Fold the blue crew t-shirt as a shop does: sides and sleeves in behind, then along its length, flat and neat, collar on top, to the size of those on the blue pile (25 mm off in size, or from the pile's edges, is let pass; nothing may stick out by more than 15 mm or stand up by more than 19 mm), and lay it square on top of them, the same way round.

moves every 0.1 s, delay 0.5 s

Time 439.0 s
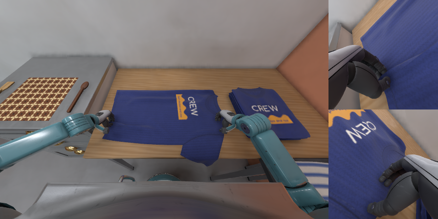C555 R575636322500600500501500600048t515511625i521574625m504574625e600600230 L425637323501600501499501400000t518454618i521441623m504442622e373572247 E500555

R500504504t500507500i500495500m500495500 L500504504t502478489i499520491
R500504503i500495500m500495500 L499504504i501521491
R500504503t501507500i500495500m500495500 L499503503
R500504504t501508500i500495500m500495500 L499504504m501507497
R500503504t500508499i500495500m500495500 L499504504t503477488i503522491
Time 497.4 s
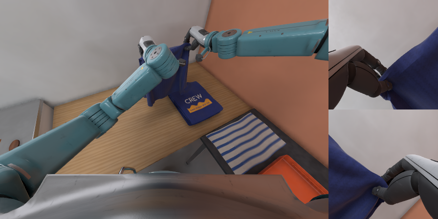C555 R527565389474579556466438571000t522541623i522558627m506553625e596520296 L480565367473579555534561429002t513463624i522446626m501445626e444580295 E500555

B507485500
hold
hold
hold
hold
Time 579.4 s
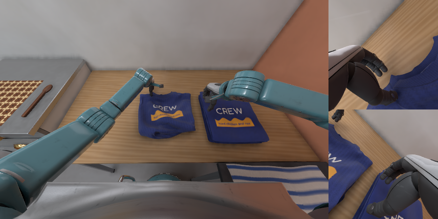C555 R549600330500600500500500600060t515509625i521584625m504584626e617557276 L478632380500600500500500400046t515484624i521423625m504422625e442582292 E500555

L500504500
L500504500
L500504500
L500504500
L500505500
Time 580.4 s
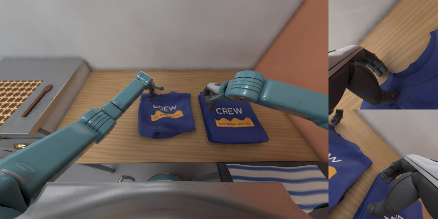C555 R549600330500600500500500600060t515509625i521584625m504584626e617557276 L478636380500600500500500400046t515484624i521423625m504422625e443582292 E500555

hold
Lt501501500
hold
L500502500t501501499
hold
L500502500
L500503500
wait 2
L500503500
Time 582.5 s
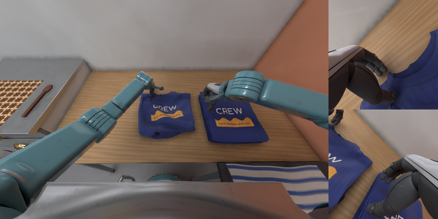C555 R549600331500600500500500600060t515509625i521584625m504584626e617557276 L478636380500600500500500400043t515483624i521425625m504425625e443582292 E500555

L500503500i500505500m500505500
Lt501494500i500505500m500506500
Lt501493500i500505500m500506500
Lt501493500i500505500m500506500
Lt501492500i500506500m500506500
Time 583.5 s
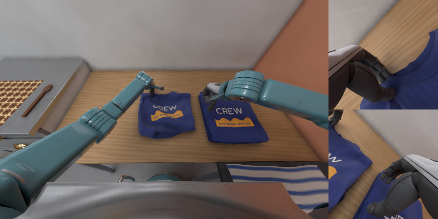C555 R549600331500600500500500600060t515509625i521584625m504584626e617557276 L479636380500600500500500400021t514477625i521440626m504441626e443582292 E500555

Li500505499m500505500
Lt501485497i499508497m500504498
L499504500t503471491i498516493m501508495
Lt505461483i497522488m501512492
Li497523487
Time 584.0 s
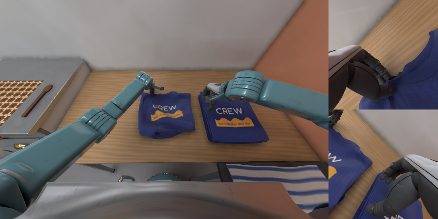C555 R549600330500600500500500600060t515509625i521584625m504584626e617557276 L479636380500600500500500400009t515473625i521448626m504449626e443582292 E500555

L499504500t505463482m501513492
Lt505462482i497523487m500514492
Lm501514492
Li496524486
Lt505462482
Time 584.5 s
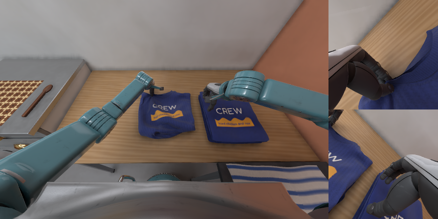C555 R549600331500600500500500600060t515509625i521584625m504584626e616557276 L479636380500600500500500400001t515468624i521453625m505452625e443582292 E500555

hold
Lt505461482
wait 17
L499495498
L499489494
L499484492
L498481491
L498478489502500499500
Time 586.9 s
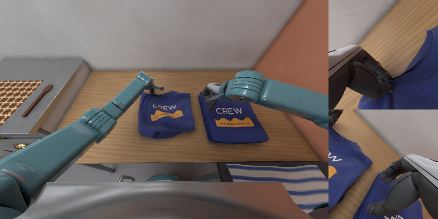C555 R549600331500600500500500600060t515509625i521584625m504584626e617557276 L479636380500600500500500400000t515467624i522453625m504452626e443582292 E500555

L497477486503500499500
L495477483504500500500
L494475481505500501500
L494474480505500500500e479507491
L494474479505500500500e478503493
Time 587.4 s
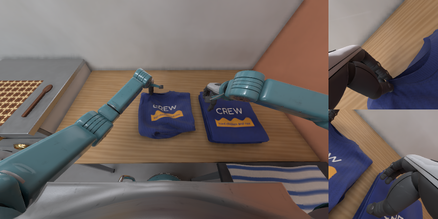C555 R549600330500600500500500600060t515509625i521584625m504584626e617557275 L478628376500600501500501400000t515467624i522452625m504451626e438585289 E500555

L494474479504500500500
L494474479504500500500
L494475480505500500500
L494476481505500500500
L495477481504500500500
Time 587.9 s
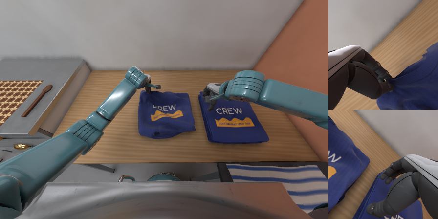C555 R549600330500600500500500600060t515509625i521584625m504584626e617557275 L475614366500599511500511401000t515467624i522452625m504451626e428590284 E500555

L495478482504500500500
L496480484504500500500
L496482486503500500500
L496484488503500500500
L496486489
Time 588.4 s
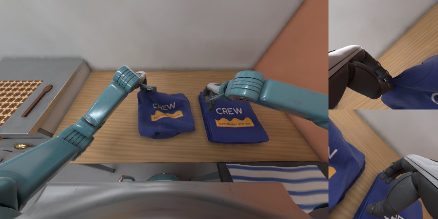C555 R549600330500600500500500600060t515509625i521584625m504584626e617557275 L472601356501598519500519402000t515467624i522452625m504451626e421592280 E500555

L498492493501500501500
L500497498
hold
hold
hold
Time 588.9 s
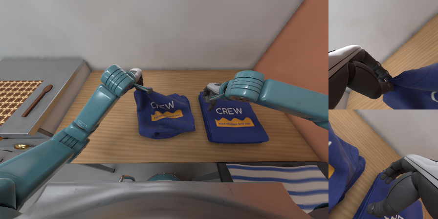C555 R549600330500600500500500600060t515509625i521584625m504584626e617557275 L469592349501597525500525403000t515467624i522452625m504451626e418592279 E500555

hold
hold
hold
hold
hold
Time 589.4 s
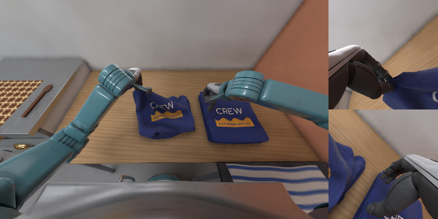C555 R549600330500600500500500600060t515509625i521584625m504584626e617557276 L469591348500597526500526403000t515467624i522453625m504452626e418592279 E500555

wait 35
R500498500 L500498500
R500496500e499500499 L500495500e500497499
R500492500e498498497 L500492500e502494497
R500489500e498495496 L500489499e503491495
R500486499e498491496 L500486499e503488495
R500483500e498488496 L500483500e503484495
R500480500e497485496 L500480500501500500500e504482494
R500477500e497483496 L500476500e504480495
R500474500e497482497 L500473500e505478497
R500474500e497481497 L500474500e504477498
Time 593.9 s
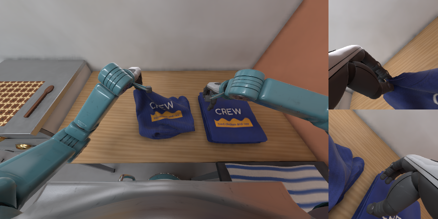C555 R549600332500600500500500600060t515509625i521584625m504584626e616558275 L469591349500597526500526403000t515467624i522453625m504452626e419591279 E500555

R500477500e498481497 L500477500e503478497
R500478500e498481497 L500478500e503479497
R500478500e498482497 L500478500e503479497
R500478500e498482497 L500478500e502479497
R500480500e498482497 L500480500e502479496
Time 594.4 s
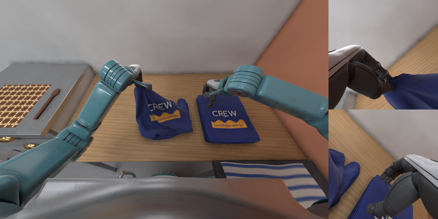C555 R549598335500600500500500600060t515509625i521584625m504584626e614560277 L469589353500596527500527404000t515467624i522453625m504452626e422591281 E500555

R500481500e498481497 L500480499e502479496
R500479500e498481497 L500479499e502479497
R499479500e498481498 L500479500e502479498
R499480500e498482498 L500480500e502479498
R500479500e499481498 L500479500e502479498
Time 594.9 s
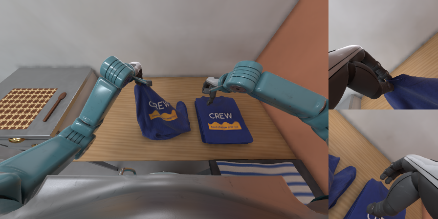C555 R549598338500600500500500600060t515509625i521584625m504584626e613561278 L469589355500596527500527404000t515467624i522453625m504452626e423591282 E500555

R501479500e499481497 L500479500e502479498
R500480500e499481497 L500479500e502479498
R500480500e499481498 L500480500e502479498
R500480500e499482498 L500480500e502480498
R500480500e499483498 L500480500e502480498
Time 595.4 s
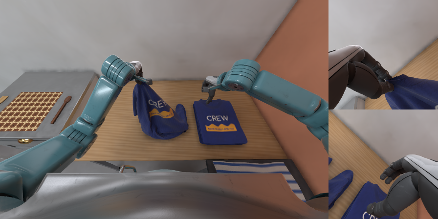C555 R549598340500600500500500600060t515509625i521584625m504584626e612563279 L469589357500596527500527404000t515467624i522453625m504452626e424591283 E500555

R500480500e498482498 L500480500e502480498
R500478500e499481499 L500478500e502479499
R500480500e499482498 L500480500e502480499
R500481500e499482498 L500480500e502480498
R500480500e499481498 L500479500e502479499
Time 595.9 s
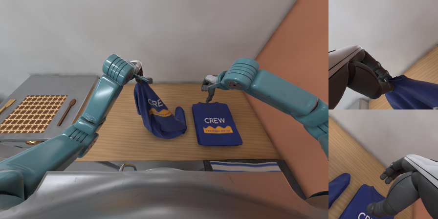C555 R549598341500600500500500600060t515509625i521584625m504584626e611564280 L469589359500596527500527404000t515467624i522453625m504452626e425592283 E500555

R500479500e499481499 L500478500e502479499
R500478500e499482499 L500479500e502479499
R500479500e499482499 L500480500e502480499
R500481500e499482499 L500480500e502480499
R500481500e499482499 L500480500e502480499
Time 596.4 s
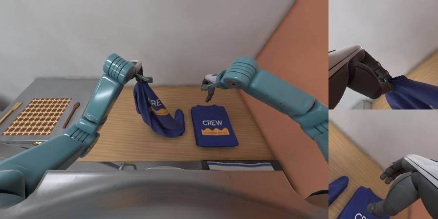C555 R549599343500600500500500600060t515509625i521584625m504584626e611565280 L469590360500596527500527404000t515467624i522453625m504452626e426592283 E500555

R500479500e499482499 L500479500t505461481e502480499
R500479499e499482499 L500479499e502480499
R500480499e499482499 L500479499e502480499
R499479500e498482499 L500478500e503480500
R500480500e498482499 L500480500e503480499
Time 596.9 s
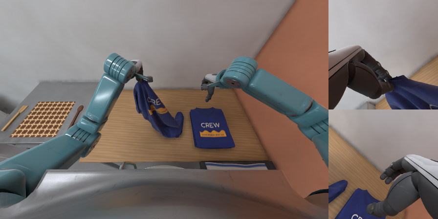C555 R549599343500600500500500600060t515509625i521584625m504584626e610566280 L469590361500596527500527404000t515467624i522453625m504452626e427592283 E500555

R500479500e498482499 L500479500499500500500e502479499
R500478500e498481499 L500477500e503478500
R500478500e498481499 L500477500e503479499
R500479500e498482499 L500479500e502480498
R500480500e498483499 L500480500e502481498
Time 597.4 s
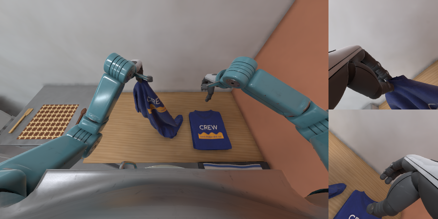C555 R549598344500600500500500600060t515509625i521584625m504584626e609568280 L469590361500596527500527404000t515468624i522453625m504452626e428593283 E500555

R500483500e498484498 L500482500e502482497
R500486500e498487497 L500486500e502485496
R500489500e498492498 L500490500e502489496
R500493500e498497499 L500493499e503495498
Re498500499 Le503498499
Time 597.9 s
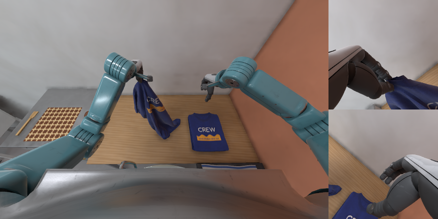C555 R549599344500600500500500600060t515509625i521584625m504584626e608570280 L469590362500597526500526403000t515468624i521453625m504452626e430593283 E500555

hold
hold
L500499500
hold
hold
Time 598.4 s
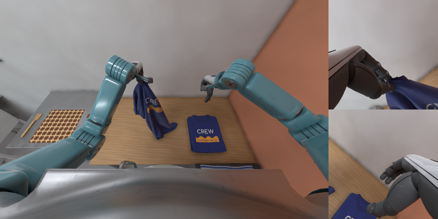C555 R549601344500600500500500600060t515509625i521584625m504584626e607573279 L469592361500597526500526403000t515468624i521453625m504452625e431596281 E500555

hold
hold
hold
hold
hold
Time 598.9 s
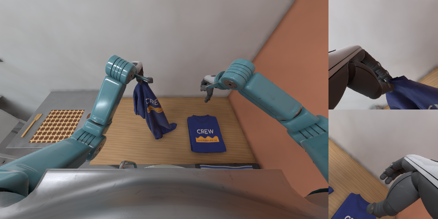C555 R549601344500600500500500600060t515509625i521584625m504584626e607574279 L469592362500597526500526403000t515468624i521453625m504452625e431596281 E500555

hold
hold
hold
hold
hold
hold
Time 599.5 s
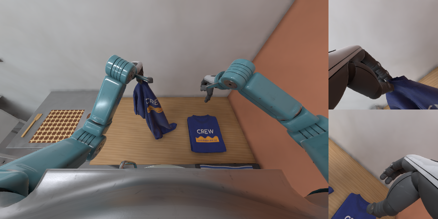C555 R549601344500600500500500600060t515509625i521584625m504584626e607574279 L469592362500597526500526403000t515468624i521453625m504452625e431596281 E500555

hold
hold
hold
hold
hold
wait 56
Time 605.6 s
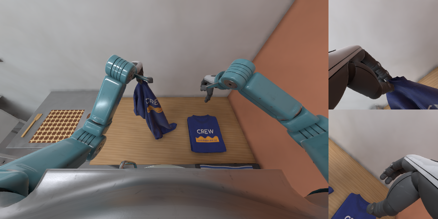C555 R549601344500600500500500600060t515509625i521584625m504584626e607574279 L469592362500597526500526403000t515468625i521453624m504453625e431596281 E500555

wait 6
L500494499502500499500
L499488498504500499500e492497503
L498485498505500500500e485493506
L498483498505500500500e483491507
L498481497506501500500e489493506
L499479497506501500500e494496504
L499477497507500500500
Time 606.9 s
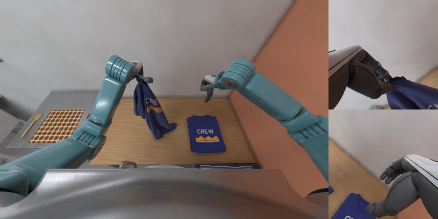C555 R549601344500600500500500600060t515509625i521584625m504584626e607574279 L469590361501596528500528404000t515468625i521453624m504453625e430595282 E500555

L498475497508500500500
L498475496508500500500
L497474496508500500500
L497473497508500500500
L498472497509500500500
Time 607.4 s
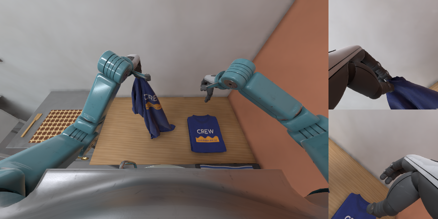C555 R549600344500600500500500600060t515509625i521584625m504584626e607573279 L468580360501593538499538407000t515468625i521453625m504453625e425592284 E500555

L498472496509500500500
L498472496509500500500
L498473496509500500500
L498474496508500500500
L498475497508500500500
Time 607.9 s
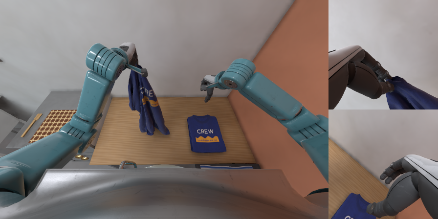C555 R549600344500600500500500600060t515509625i521584625m504584626e607573279 L467566359501586551499551414000t515468625i521453624m504453625e424590286 E500555

L498475497508500500500e496492506
L498477497508500500500
L498479497507500500500
L498481497506500500500
L498482498506500500500
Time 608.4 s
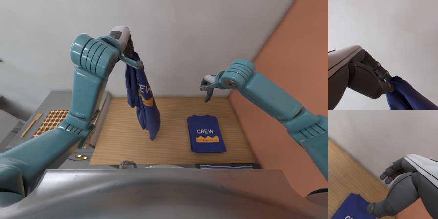C555 R549600344500600500500500600060t515509625i521584625m504584626e607573279 L466551358501577564499564423000t515468625i521453624m504453625e424587289 E500555

L499484498505500500500
L499487498504500500500
L499492499
hold
hold
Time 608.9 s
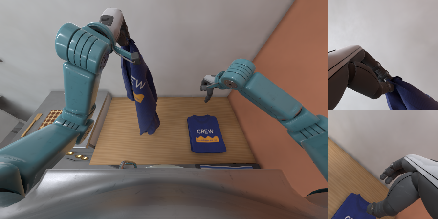C555 R549601344500600500500500600060t515509625i521584625m504584626e607573279 L465540357501568573499573432000t515468625i521453624m504453625e423583292 E500555

hold
hold
hold
hold
hold
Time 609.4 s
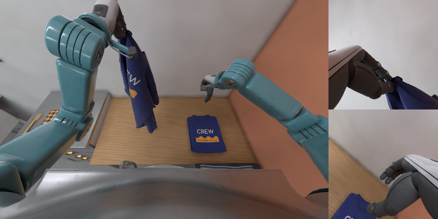C555 R549601344500600500500500600060t515509625i521584625m504584626e607573279 L464535356501564576499576436000t515468625i521453624m504453625e423582293 E500555

hold
hold
hold
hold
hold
